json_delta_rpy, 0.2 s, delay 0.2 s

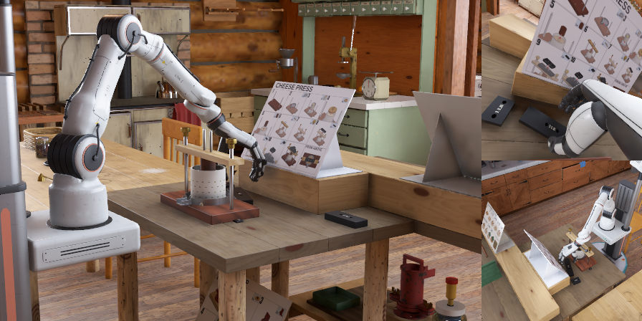R 696 148 82, 2 5 -100, 90 -43 0, 72, tips 21 20 177, 30 113 178, 6 114 178, -18 114 173, -39 117 155. Base. Camera -691 -1715 567, 59 79 -18, 80 -60 0

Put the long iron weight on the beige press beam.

{"arm": {"position": {"x": 0.2, "y": 0.0, "z": -7.1}}}
